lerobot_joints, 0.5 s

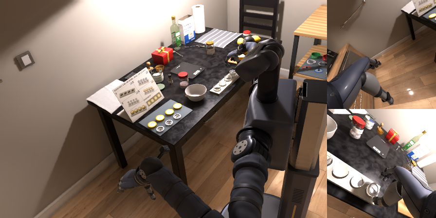R joints -2 61 52 55 59 -75 -39, 333 -805 842, 0 -1 -100, 95 -33 0, 57, tips 15 11 125, 24 83 126, 6 83 126, -10 40 66, -22 39 59. L joints 47 99 -31 121 93 -65 19, 431 399 1029, 0 0 -100, -99 17 0, 96, tips 15 12 123, 21 -106 124, 4 -106 125, -13 -107 122, -28 -104 102. Torso joints 619. Base. Camera -2 895 1875, 38 -69 -61, -92 -37 -15
{"right_j1.pos": -2.3, "right_j2.pos": 60.9, "right_j3.pos": 51.6, "right_j4.pos": 54.8, "right_j5.pos": 58.8, "right_j6.pos": -75.4, "right_j7.pos": -38.5, "right_grip.pos": 60, "right_thumb_x.pos": 15.5, "right_thumb_y.pos": 10.6, "right_thumb_z.pos": 124.8, "right_index_x.pos": 24.1, "right_index_y.pos": 83.0, "right_index_z.pos": 125.8, "right_middle_x.pos": 6.1, "right_middle_y.pos": 82.5, "right_middle_z.pos": 125.6, "right_ring_x.pos": -9.8, "right_ring_y.pos": 40.1, "right_ring_z.pos": 65.8, "right_little_x.pos": -21.6, "right_little_y.pos": 39.1, "right_little_z.pos": 59.4, "left_j1.pos": 47.2, "left_j2.pos": 99.1, "left_j3.pos": -31.0, "left_j4.pos": 121.4, "left_j5.pos": 92.9, "left_j6.pos": -65.4, "left_j7.pos": 18.6, "left_grip.pos": 100, "left_thumb_x.pos": 15.1, "left_thumb_y.pos": 12.0, "left_thumb_z.pos": 123.1, "left_index_x.pos": 21.1, "left_index_y.pos": -105.7, "left_index_z.pos": 124.2, "left_middle_x.pos": 4.0, "left_middle_y.pos": -106.2, "left_middle_z.pos": 125.3, "left_ring_x.pos": -12.5, "left_ring_y.pos": -106.9, "left_ring_z.pos": 121.6, "left_little_x.pos": -28.1, "left_little_y.pos": -104.4, "left_little_z.pos": 102.2, "t1.pos": 619.2, "forward.pos": 0.0, "left.pos": 0.0, "turn_left.pos": 0.0}

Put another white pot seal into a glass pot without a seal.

{"right_j1.pos": -2.8, "right_j2.pos": 60.5, "right_j3.pos": 51.9, "right_j4.pos": 56.9, "right_j5.pos": 58.8, "right_j6.pos": -76.3, "right_j7.pos": -37.5, "right_grip.pos": 60, "right_thumb_x.pos": 15.6, "right_thumb_y.pos": 10.1, "right_thumb_z.pos": 124.8, "right_index_x.pos": 24.1, "right_index_y.pos": 82.5, "right_index_z.pos": 125.8, "right_middle_x.pos": 6.1, "right_middle_y.pos": 82.5, "right_middle_z.pos": 125.6, "right_ring_x.pos": -9.8, "right_ring_y.pos": 40.1, "right_ring_z.pos": 65.3, "right_little_x.pos": -21.4, "right_little_y.pos": 39.1, "right_little_z.pos": 59.2, "left_j1.pos": 47.2, "left_j2.pos": 99.2, "left_j3.pos": -31.0, "left_j4.pos": 121.4, "left_j5.pos": 93.0, "left_j6.pos": -65.4, "left_j7.pos": 18.6, "left_grip.pos": 100, "left_thumb_x.pos": 15.1, "left_thumb_y.pos": 12.0, "left_thumb_z.pos": 123.1, "left_index_x.pos": 21.1, "left_index_y.pos": -105.7, "left_index_z.pos": 124.2, "left_middle_x.pos": 4.0, "left_middle_y.pos": -106.2, "left_middle_z.pos": 125.3, "left_ring_x.pos": -12.5, "left_ring_y.pos": -106.9, "left_ring_z.pos": 121.5, "left_little_x.pos": -28.1, "left_little_y.pos": -104.4, "left_little_z.pos": 102.2, "t1.pos": 619.1, "forward.pos": 0.0, "left.pos": 0.0, "turn_left.pos": 0.0}
